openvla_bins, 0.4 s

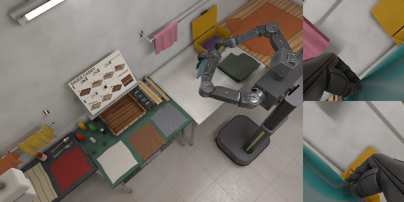R 544 -452 1898, -3 33 94, -64 -73 23, 1, tips 13 30 106, 19 42 106, 3 43 105, -11 38 102, -23 40 92. L 417 -353 1859, -4 33 94, 64 73 -23, 1, tips 12 -31 105, 15 -44 106, 3 -46 105, -11 -38 102, -23 -40 92. Base. Camera 1821, -10 -48 -87

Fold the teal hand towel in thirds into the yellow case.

128 128 128 128 128 128 0 128 128 128 128 128 128 128 128 128 128 128 128 128 128 128 128 128 128 128 128 128 1 128 128 128 128 128 128 128 128 128 128 128 128 128 128 128 128 128 128
